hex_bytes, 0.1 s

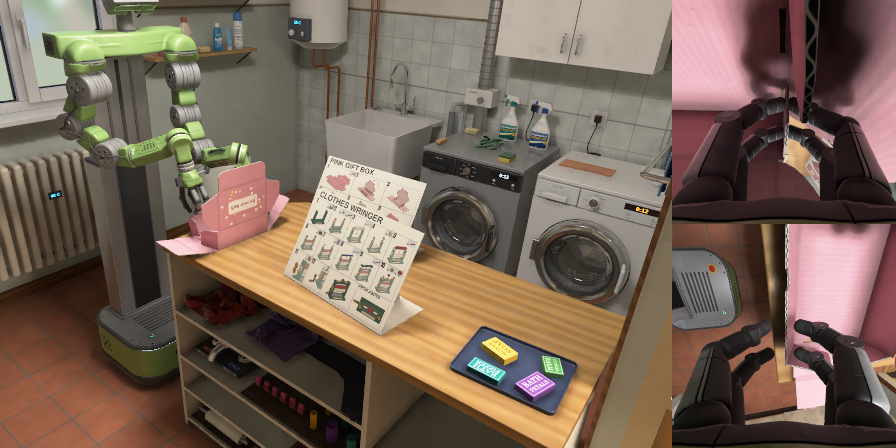R -480 801 1783, 17 98 -3, 75 -15 -65, 24, tips 19 -21 146, 18 19 146, -18 20 146, -18 -20 146. L -256 849 1820, 34 89 -32, 68 0 73, 0, tips 18 10 142, 18 -5 141, -18 -5 140, -18 8 142. Base. Camera 1739, 2 43 90, 100 -4 0

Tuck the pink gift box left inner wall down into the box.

7C18477BD83780C69BC0280080D801800800800800800800800800800800800800800800800FFF800800800800800800800800800800800800800800800
